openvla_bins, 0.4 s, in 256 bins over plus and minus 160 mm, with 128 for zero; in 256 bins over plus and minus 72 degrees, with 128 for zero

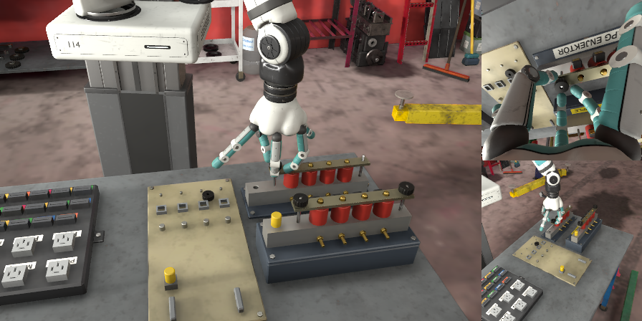R 70 5 885, 0 82 58, 49 50 -71, 33, tips 0 -24 146, 112 -36 130, 14 20 147, -15 20 146, -113 -37 129. Camera 1477, 1 -82 -58

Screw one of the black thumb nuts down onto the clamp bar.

128 128 128 129 62 81 55 128 128 128 128 128 128 128 128 128 128 128 128 128 128 128
